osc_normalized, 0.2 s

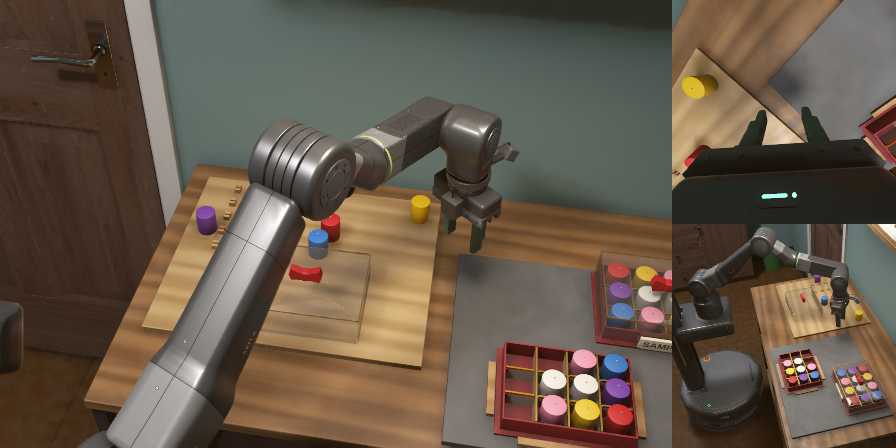R 677 -362 100, 5 -4 -100, -64 -77 0, 50. Base. Camera -354 -319 1066, 72 12 -68, 18 -98 1

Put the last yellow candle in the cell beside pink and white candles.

[0.253, 0.162, 0.006, -0.024, -0.008, 0.024, 0.10, 0.000, 0.000, 0.000]
